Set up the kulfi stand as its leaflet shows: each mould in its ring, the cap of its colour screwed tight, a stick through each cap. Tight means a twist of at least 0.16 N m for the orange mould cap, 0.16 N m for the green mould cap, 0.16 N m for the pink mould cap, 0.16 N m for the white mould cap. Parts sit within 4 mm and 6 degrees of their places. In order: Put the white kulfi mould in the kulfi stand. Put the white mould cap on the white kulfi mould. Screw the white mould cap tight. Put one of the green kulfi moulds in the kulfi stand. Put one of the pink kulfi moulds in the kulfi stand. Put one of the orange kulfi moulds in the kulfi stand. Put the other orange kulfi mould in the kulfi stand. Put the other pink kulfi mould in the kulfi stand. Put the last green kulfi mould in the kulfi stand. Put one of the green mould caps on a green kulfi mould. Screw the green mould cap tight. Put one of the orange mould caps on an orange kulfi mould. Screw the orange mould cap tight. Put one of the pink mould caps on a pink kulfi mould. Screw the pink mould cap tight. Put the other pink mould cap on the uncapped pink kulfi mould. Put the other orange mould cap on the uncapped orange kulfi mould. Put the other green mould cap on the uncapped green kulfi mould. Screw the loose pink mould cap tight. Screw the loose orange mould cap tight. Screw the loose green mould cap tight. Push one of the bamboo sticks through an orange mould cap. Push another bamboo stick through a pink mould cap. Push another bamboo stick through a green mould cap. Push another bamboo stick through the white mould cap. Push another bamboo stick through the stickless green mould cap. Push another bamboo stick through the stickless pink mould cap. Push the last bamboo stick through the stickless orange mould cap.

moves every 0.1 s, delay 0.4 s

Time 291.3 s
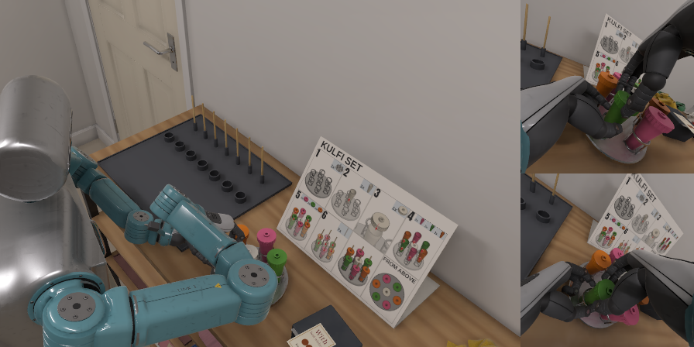C542 R477745452500600500595500531047t512515624i523573625m504580626e497698385 L477757452568534435431500428023t516480625i515429625m506455563e374734513

R500493500e502489501 L495497504t500499500m500501504
R502487498e504483499 L492495509t500499500
R505483493e507477494 L488492515501501499500
R511482485e511470485 L488486521504502498500m500500501
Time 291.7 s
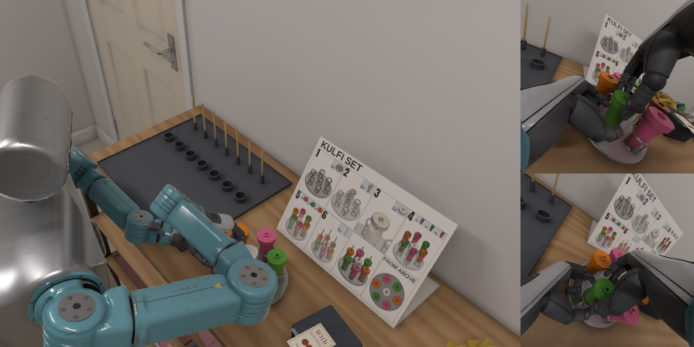C542 R477745451500600500595500531056t514512624i521583625m504583626e497698385 L477757452568534435431500428031t515485624i515423625m506455571e374734513

R517485475e513467473 L492482526507503496500
R524490466e513473461 L497478528509505495500t500495500i500505500
R528496460e512486450 L502475530512507493500
R531499456e509494442 L506474531514507492500i500505500
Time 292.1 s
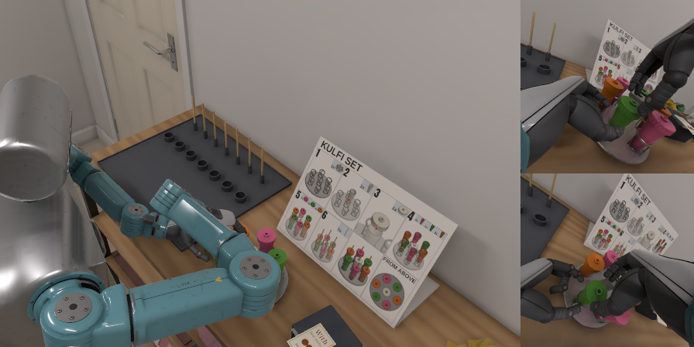C542 R479739449500600500595500531055t515512624i521582625m504582626e499691384 L472754457568535435430501428029t515484624i515423625m506456574e370731516

R531500455500500500500e504496439 L507473531514507491500t500496500i500505500
R531500455e498497440 L507474530513506491500t500497500i500505500
R531500456e493499440 L506476530512506492500t500497500
R532500456e488498439 L505479529512506494500t500501500i500501500
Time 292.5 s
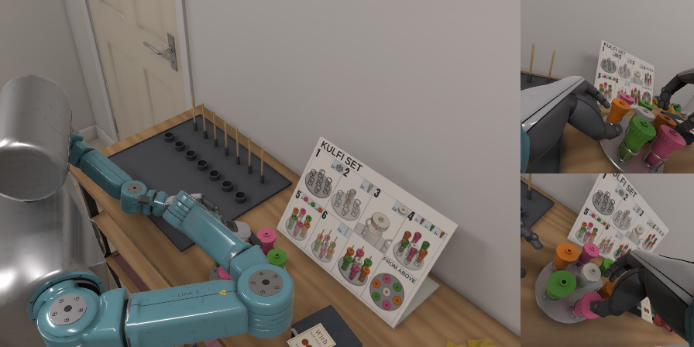C542 R489736435500600500595500531055t515512624i521582625m504582626e504680368 L472744470566539435426518436024t515480624i515427625m506456574e364720524

R531500455e483497441 L505481528513506496500t500494499i501507499m500500499
R531500455 L504485526513505499500t500498500i500501500m500501500
R531500455 L504488524513504501500t500496499i500504499m500500499
R529500458 L503489523512504502500t500500501i500497501m500500501
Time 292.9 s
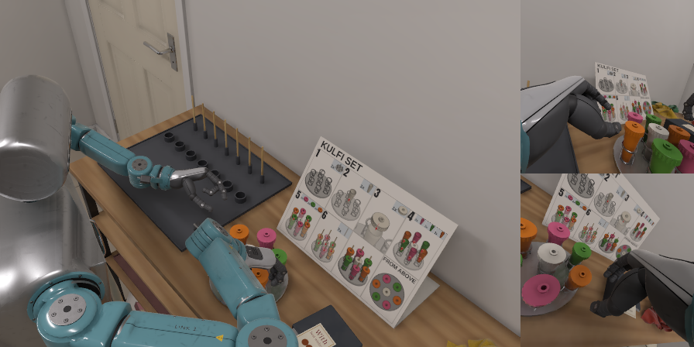C542 R502736416500600500595500531055t515512624i521582625m504582626e504679342 L474734483564544437423538448018t515477624i515431625m506456574e361710529

R525500463 L502490524512504502500i500498500
R520500472 L502491525513503502500
R513500481 L504492526513502503500
R507500490 L505494527512500505500
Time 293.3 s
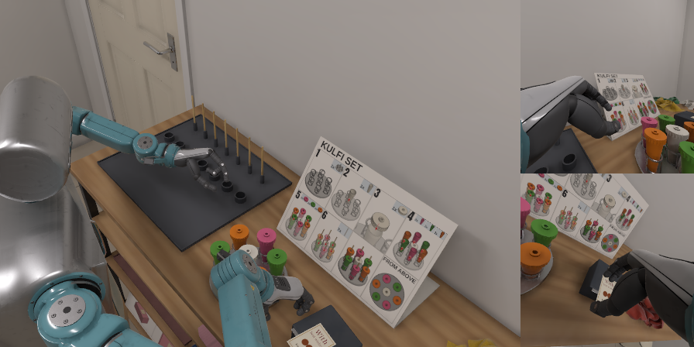C542 R516736397500600500595500532055t515512624i521582625m504582626e495679318 L476728494560555442420548463013t515474624i515435625m506457574e360702532

R503500496 L505496527510499506500
L505496527509498506500
L506498528510497507500
L507498531511495508500
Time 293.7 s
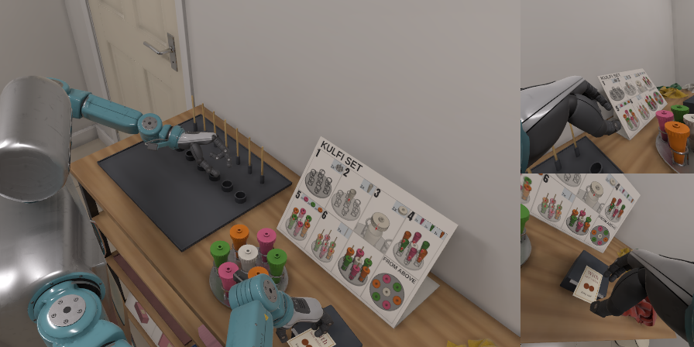C542 R523736386500600500595500531055t515512624i521582625m504582626e487680306 L477725504555567451417550475015t515474625i516432625m506456575e361691535

L507498528509495508500
L505499520506496506500
L504500513504497505500
L504500511504498504500
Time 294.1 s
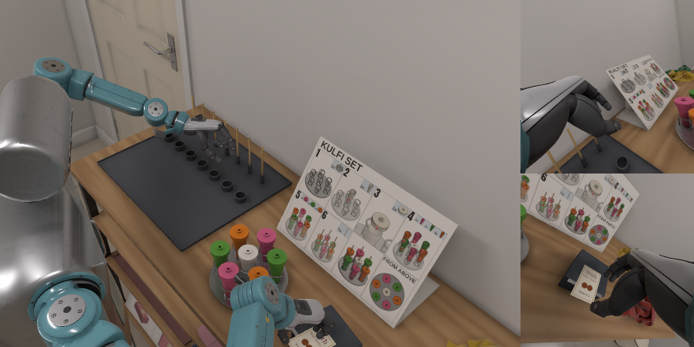C542 R524736385500600500595500531055t515512624i521582625m504582626e486680305 L479724517550578463413545479015t515474625i516432625m506456575e366678536

L504500510504498503500
L504500511503497503500
L504500511503497504500
L504501508502498504500e511487495
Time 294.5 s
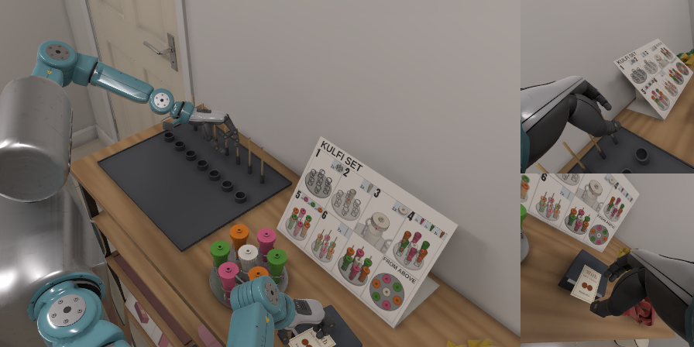C542 R523736385500600500595500531055t515512624i521582625m504582626e486680305 L481724525545585472411540478015t515474625i516432625m506456575e372666535

L504501507502497504500
Re500498501 L505501509503496504500e503505501
L505500510503495503500
Re500504500 L505503510503494505500e499513503
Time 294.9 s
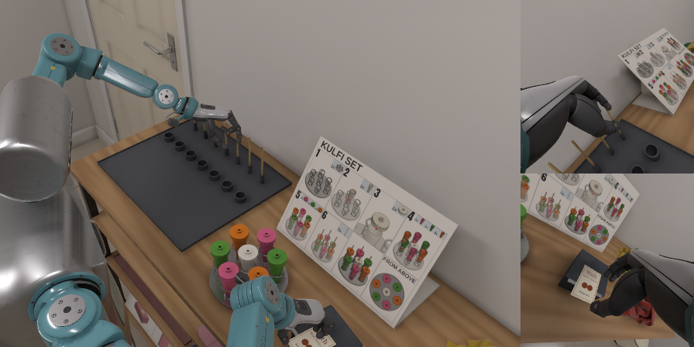C542 R523736385500600500595500531055t515512624i521582625m504582626e486680305 L482724530541588478410536476015t515474625i516432625m506456575e376660534

R501498501 L506496507504494504500e498512503
L503498513505492506500e499510502
L512488523507487506500e506503500
L518496528507484510500e521505498
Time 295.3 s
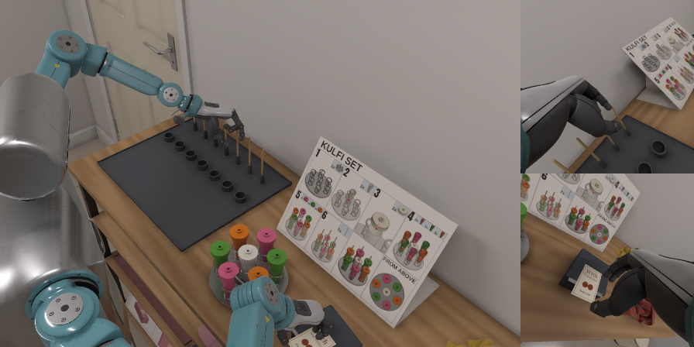C542 R524735386500600500595500531055t515512624i521582625m504582626e486678306 L485724534539590480409533474015t515474625i516432625m506456575e380657533

L522502521506485512500e529503495
L523507510504486513500e535506493
L524507501503485512500e539507490
L524509494502485512500e543504485
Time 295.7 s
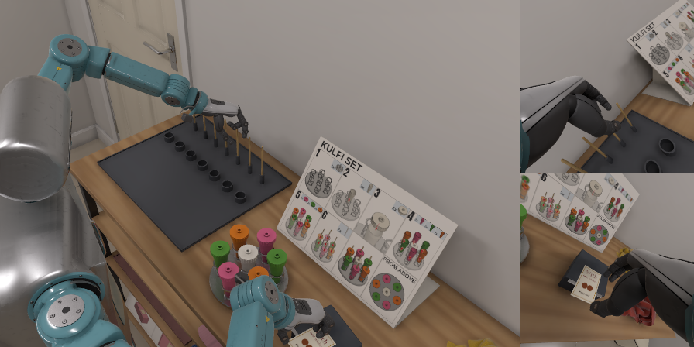C542 R523736385500600500595500531055t515512624i521582625m504582626e487679306 L487725539532594489410526466015t515474625i516432625m506456575e381660533

L524508491501486511500
L522507490501488510500
L516506492501491508500
L510504495500494505500
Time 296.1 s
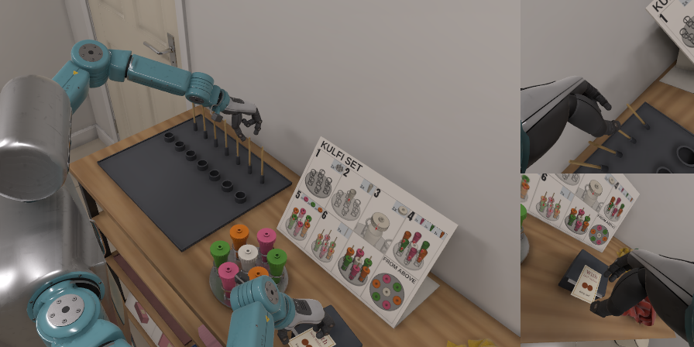C542 R523736385500600500595500531055t515512624i521582625m504582626e487679306 L496728543515599498415512448015t515474625i516432625m506456575e396663530

L506502497500497502500
L502501499500499501500
hold
hold
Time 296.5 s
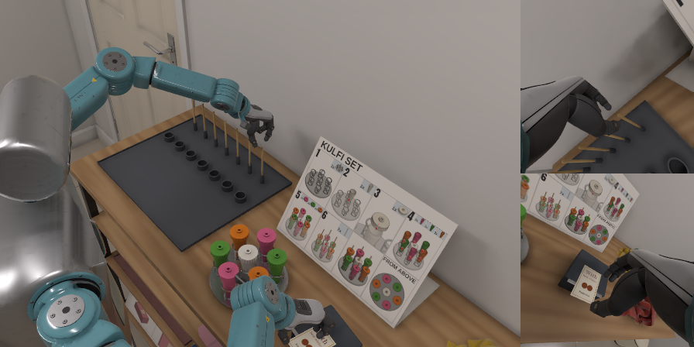C542 R524736385500600500595500531055t515512624i521582625m504582626e487679306 L504730539502600500424501435015t515474625i516432625m506456575e412663522

hold
L500504500
L500508499t500496499i500501500
L500513499t500494499i500503500
L500514500t500494500
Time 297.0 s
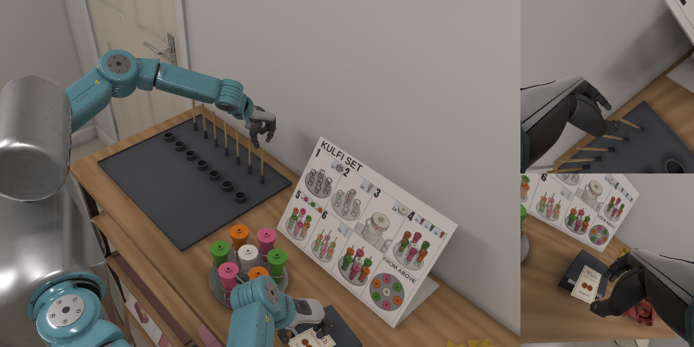C542 R524736385500600500595500531055t515512624i521582625m504582626e487679306 L504731539500600500425500434015t515474625i516432625m506456575e415664521

L500512500i500504500
L500509500i500504500
Lt500501500i500502500
Lt500497499i500501499m500500498
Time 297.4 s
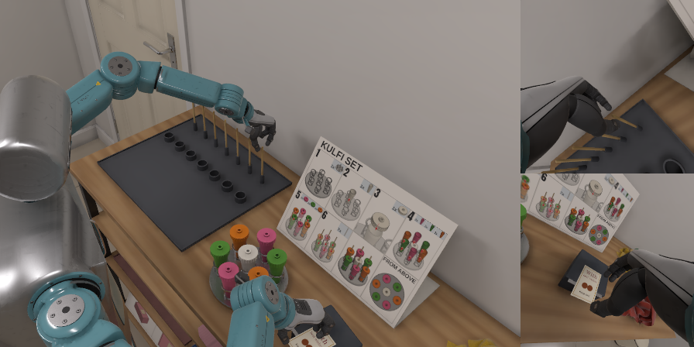C542 R524736385500600500595500531055t515512624i521582625m504582626e487679306 L504735538500600500425500434010t515470624i516434625m506456575e415665521

L500500500t500499500i500501500m500500499
Lt500496500i500503500
Lt500497500i500502501m500500501
Lt500496500i500503500
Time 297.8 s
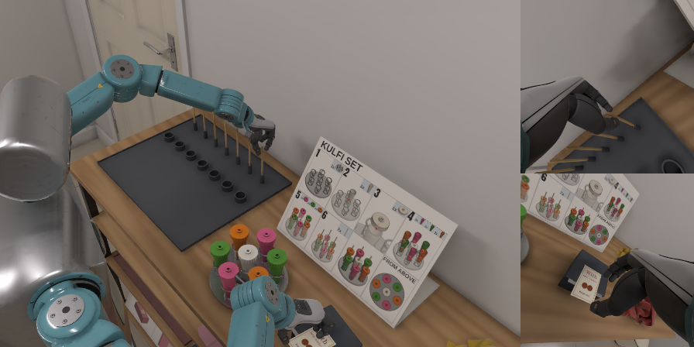C542 R524736385500600500595500531055t515512624i521582625m504582626e487679306 L504738538500600500425500434006t516468624i516438625m506456574e416667521

Lt499496500i500504500
Lt499496500i500505500
Lt499496500
Lt500496500i500505500
Lt501498499i501503499m500500499
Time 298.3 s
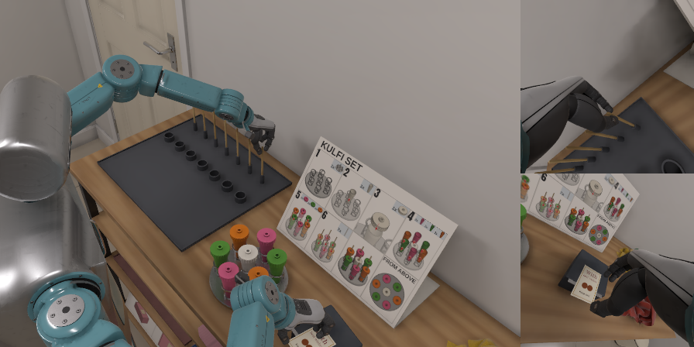C542 R524736385500600500595500531055t515512624i521582625m504582626e487679306 L504738538500600500425500434001t516464624i516440625m506456574e416667521

Lm500500498
Lm500500497
Li500501499m500500497
hold
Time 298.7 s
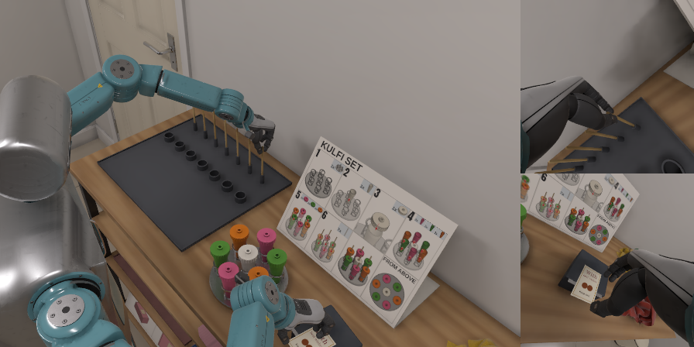C542 R523736385500600500595500531055t515512624i521582625m504582626e487679306 L504738538500600500425500434000t515461625i516443626m506456574e416667521

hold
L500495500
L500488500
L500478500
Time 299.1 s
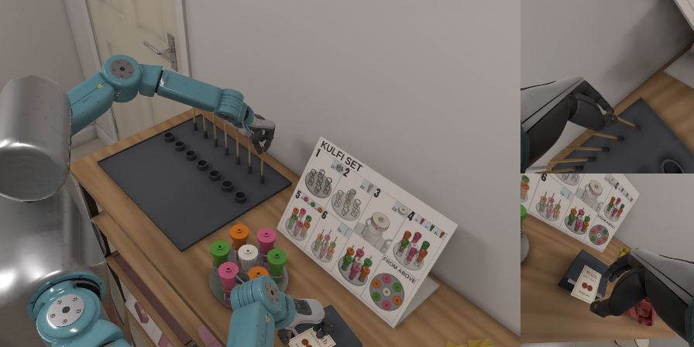C542 R524736385500600500595500531055t515512624i521582625m504582626e487679306 L504738538500600500425500434000t515462624i516443625m506456571e416667521

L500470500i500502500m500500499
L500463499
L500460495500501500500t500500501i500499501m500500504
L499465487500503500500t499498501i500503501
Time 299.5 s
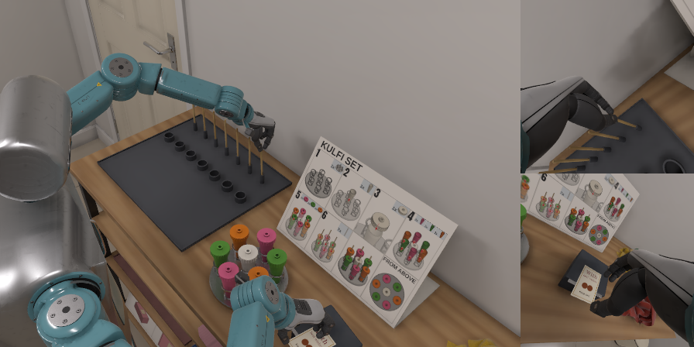C542 R524736385500600500595500531055t515512624i521582625m504582626e487679306 L504734539500600500425500434000t516461624i516444625m506456571e415666521

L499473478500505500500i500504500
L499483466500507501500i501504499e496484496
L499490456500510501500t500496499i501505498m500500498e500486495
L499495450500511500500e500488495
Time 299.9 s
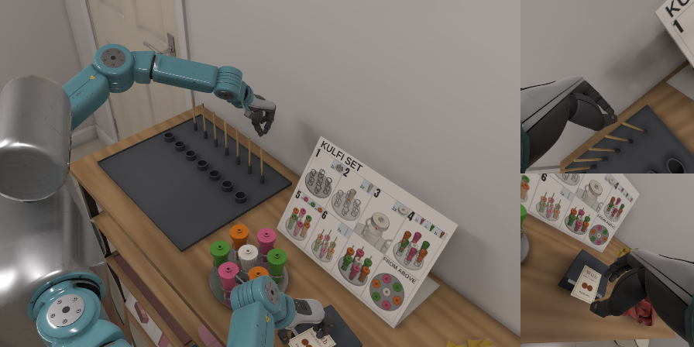C542 R524736385500600500595500531055t515512624i521582625m504582626e487679306 L504719537500600500424500435000t516460624i516445626m506457572e413660521

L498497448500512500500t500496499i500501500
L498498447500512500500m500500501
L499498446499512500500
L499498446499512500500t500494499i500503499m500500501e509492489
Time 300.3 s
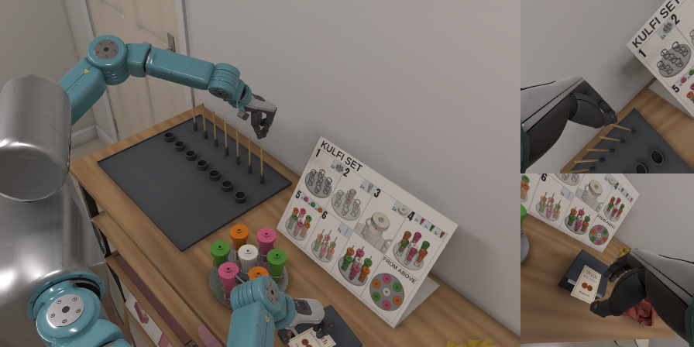C542 R524736385500600500595500531055t515512624i521582625m504582626e487679306 L504712521500600500417500445000t515460625i517450625m506456574e412654520

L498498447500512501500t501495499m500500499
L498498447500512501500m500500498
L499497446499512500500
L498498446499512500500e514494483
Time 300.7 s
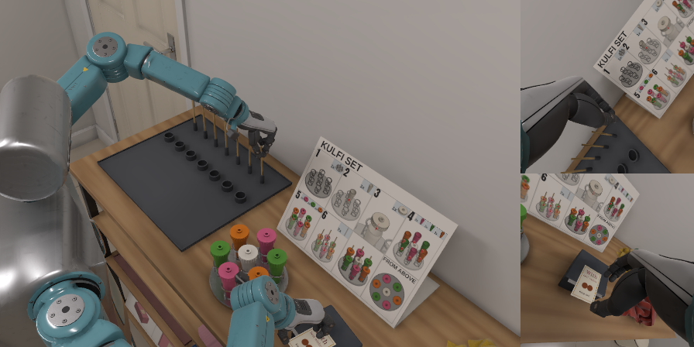C542 R524736385500600500595500531055t515512624i521582625m504582626e487679306 L504711499501600500408501460000t515460625i517448626m506456574e413651517

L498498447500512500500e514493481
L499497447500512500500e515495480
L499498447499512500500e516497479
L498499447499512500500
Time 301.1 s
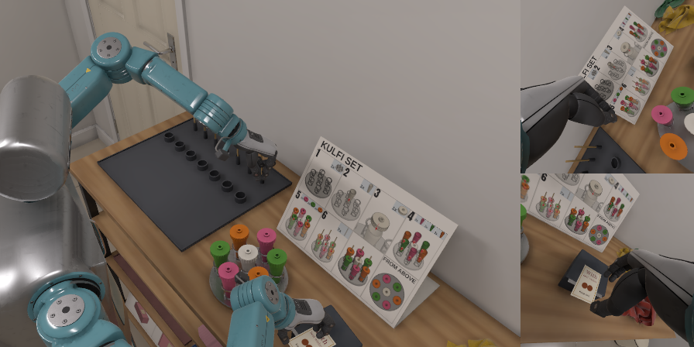C542 R524736385500600500595500531055t515512624i521582625m504582626e487679306 L503710476500600500403500477000t515459625i516447626m506456572e418648511

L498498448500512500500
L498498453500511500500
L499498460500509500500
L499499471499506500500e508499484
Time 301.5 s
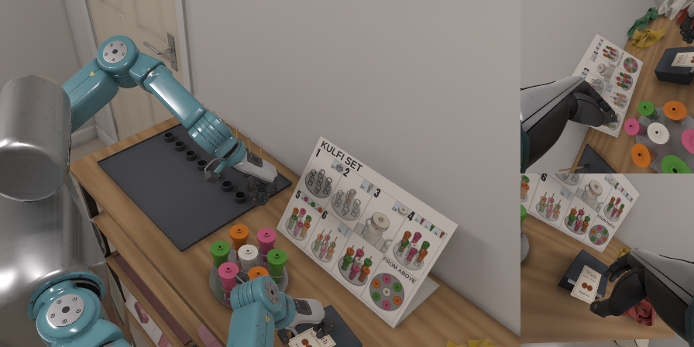C542 R524736385500600500595500531055t515512624i521582625m504582626e487679306 L502709453500600500400500494000t515459625i516447626m506456572e425646503

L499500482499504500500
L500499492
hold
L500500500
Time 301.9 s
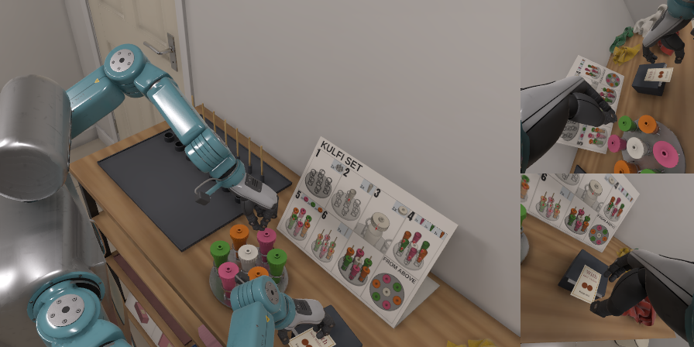C542 R524736385500600500595500531055t515512624i521582625m504582626e487679306 L502708434500600501400500509000t515459625i516447626m506456572e431646493

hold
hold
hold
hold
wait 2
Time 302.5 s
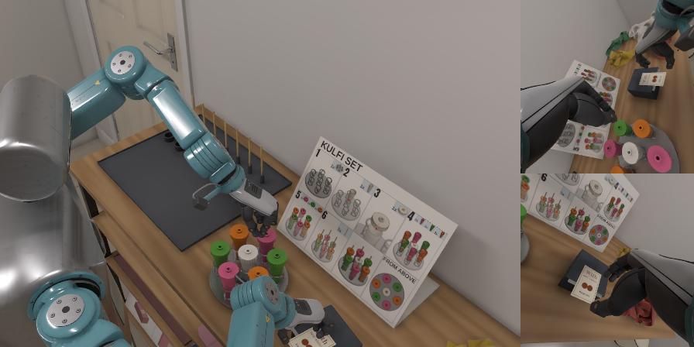C542 R524736385500600500595500531055t515512624i521582625m504582626e487679306 L502708431500600500401500512000t515459625i516447626m506456572e432645490

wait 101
L500501505t500494498i501506498
L501503513500499500500t501489496i502512496m500500499
L501505524500498500500t502482493i503519493m500500497
L501507533500497500500t503478491i504522491
L501509542500497500500t502487494i502513494m500500499e487505525
L501510549500496500500t501504499i498494500m500500503e484505527
L501510551500496500500t501516500i498488499m500500505
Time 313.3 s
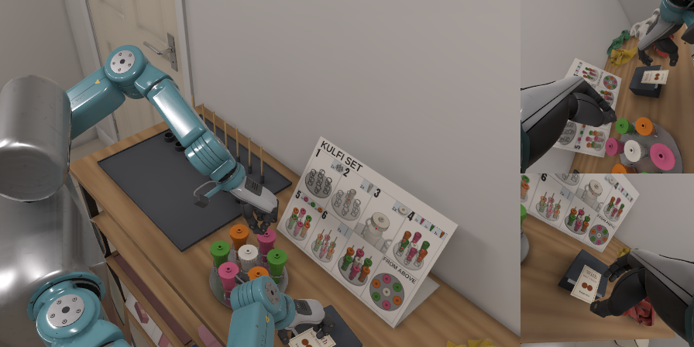C542 R524736385500600500595500531055t515512624i521582625m504582626e487679306 L502709434500600500401500511000t515458625i516448626m506456571e432646492

L501511551500496500500t501517500i498483500
L501511551500496500500i498487500
L501510551500495500500t500506500e484509521
L502510551501495500500e484509519
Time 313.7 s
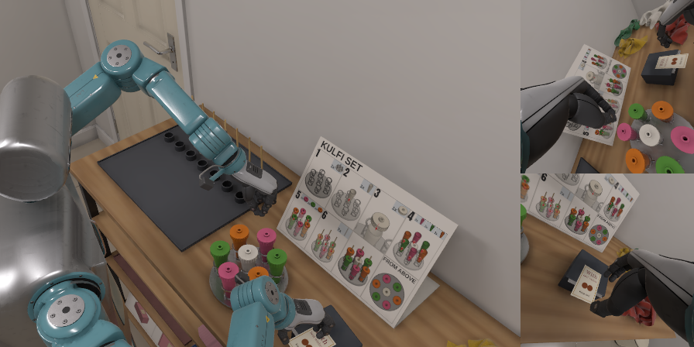C542 R524736385500600500595500531055t515512624i521582625m504582626e487679306 L502713453500600500400500505000t515459624i517447625m506456571e426648502

L502510550501496500500i500499500e486511517
L501511551500496501500e485510516
L501511551500496500500
L501511551500495500500
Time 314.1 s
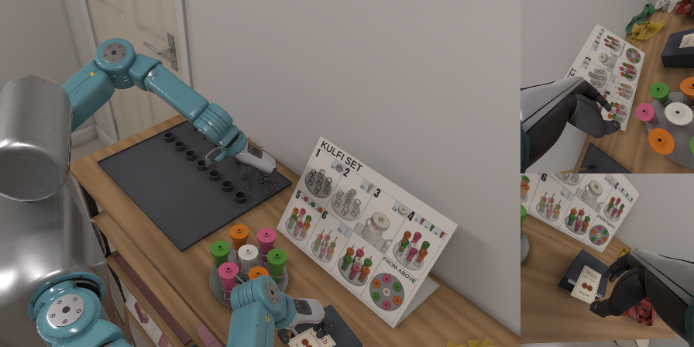C542 R524736386500600500595500531055t515512624i521582625m504582626e487679306 L502717475500600500400500499015t515474624i515433625m507456574e419653513

L501511551500495500500
L502510551500496500500
L502510550501496500500
L501510550501496500500e496511505
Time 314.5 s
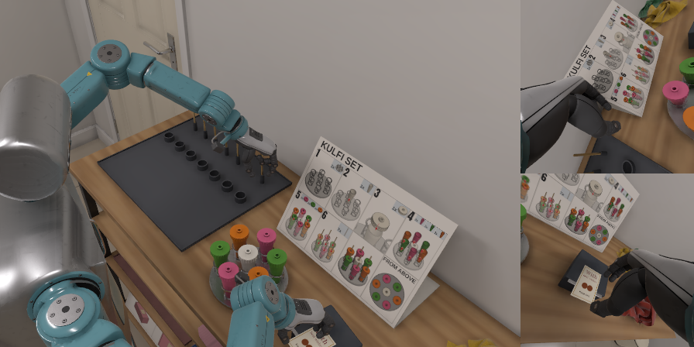C542 R523736385500600500595500531055t515512624i521582625m504582626e487679306 L503722496500600500400500493016t515475624i515432625m507456574e413657520

L501510550500496500500e497513504
L501509546500496499500e499513503
L501508538500496500500
L501505527
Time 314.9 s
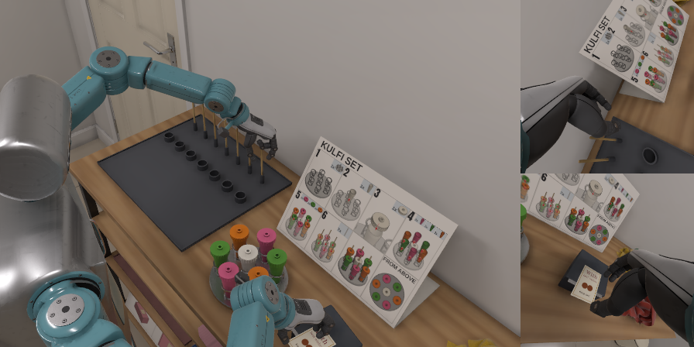C542 R523736385500600500595500531055t515512624i521582625m504582626e487679306 L503726518500600500401500487016t515475624i515432625m507456574e409664525

L501504517501499500500
L501502509
hold
hold
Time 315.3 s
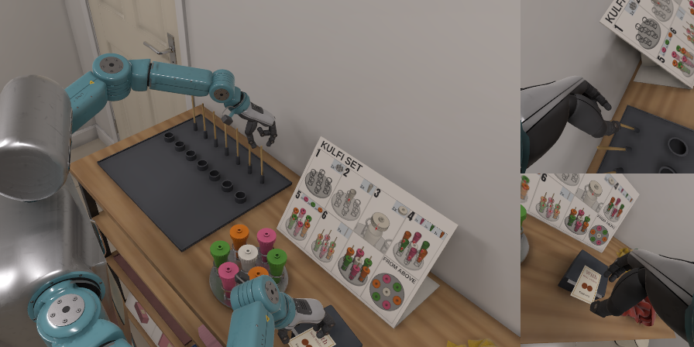C542 R523736386500600500595500531055t515512624i521582625m504582626e487679306 L504730536500600499402499481016t515475624i515432625m507456574e409669526

hold
L500504499
L500508499t500497500i500502500
L500513500t500495500i500504500
L501515500t500495500i500504500
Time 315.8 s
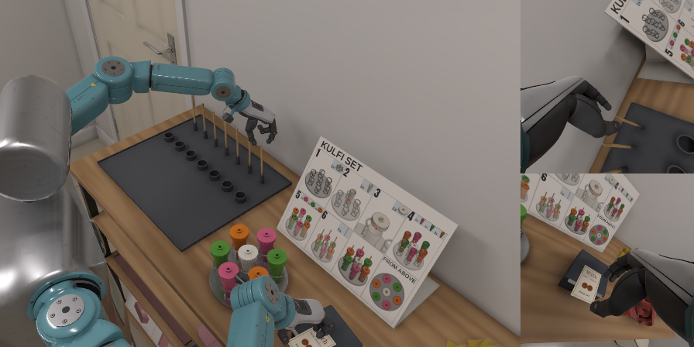C542 R523736385500600500595500531055t515512624i521582625m504582626e487679306 L504731540500600500402500481016t515475624i515432625m507456574e410671525

L501513500t500495500i500504500
L500509500t500499500i500501500
Lt500498499i500502499m500500498
Lt500500499i500501500m499500500
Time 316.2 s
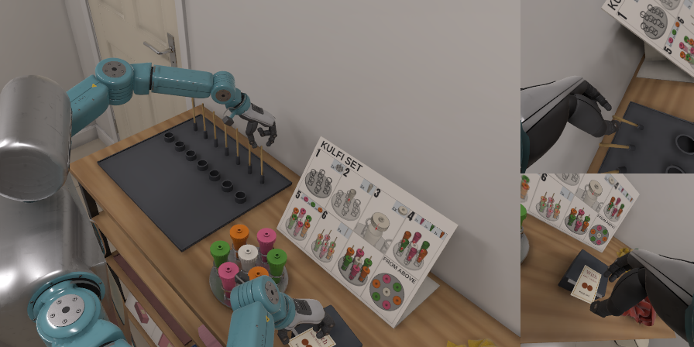C542 R523736385500600500595500531055t515512624i521582625m504582626e487679306 L504734539500600500402500481013t515473624i515433625m507456574e410673525

Lt500498500i500502500m500500499
Lt500500501i500500501m500500501
Lt499498501i500504501
Lt499496500i500504500
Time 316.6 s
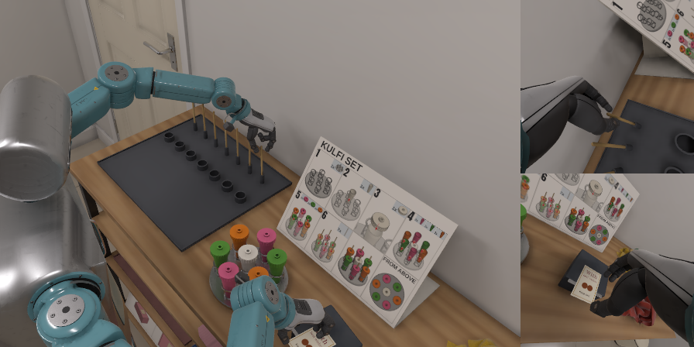C542 R524736385500600500595500531055t515512624i521582625m504582626e487679306 L504738539500600500402500481007t515469624i515437625m507456574e410675525

Lt500495500i501506500
Lt500495500i501507500
Lt501495500i501506500
Lt500495500i501506499
Lt500497499
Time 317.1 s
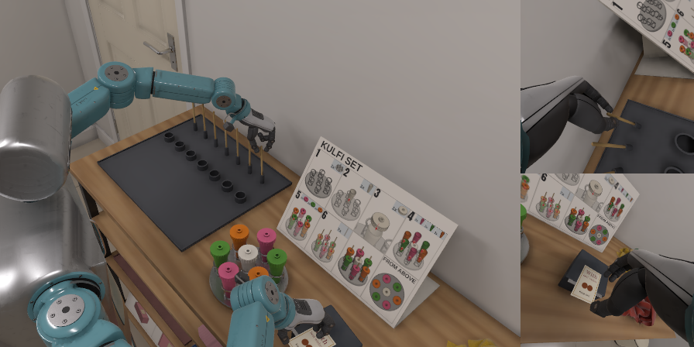C542 R524736385500600500595500531055t515512624i521582625m504582626e487679306 L504738539500600500402500481004t515467625i515440626m506456574e410675525

Lm500500498
hold
Lm500500497
Lt501497499
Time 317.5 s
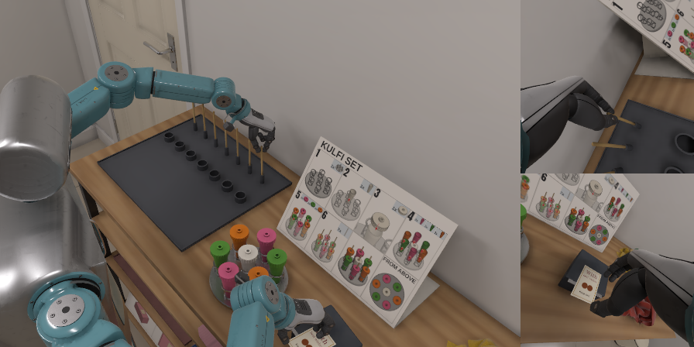C542 R524736385500600500595500531055t515512624i521582625m504582626e487679306 L504738539500600500402500481000t515463625i516445626m506456574e410675525

hold
hold
L501500499
L501499498
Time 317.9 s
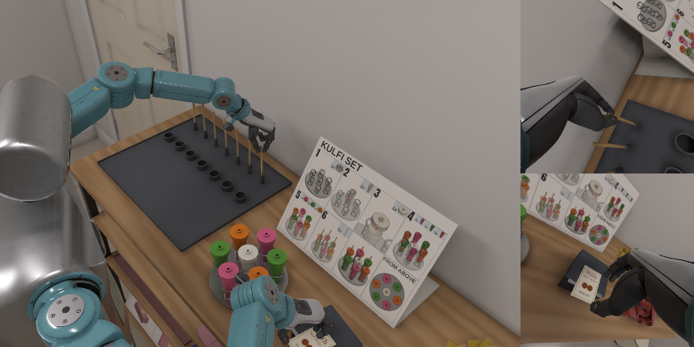C542 R524736385500600500595500531055t515512624i521582625m504582626e487679306 L504738539500600500402500481000t515463625i517446626m506456572e410675525

L501499498
L501499498
hold
hold
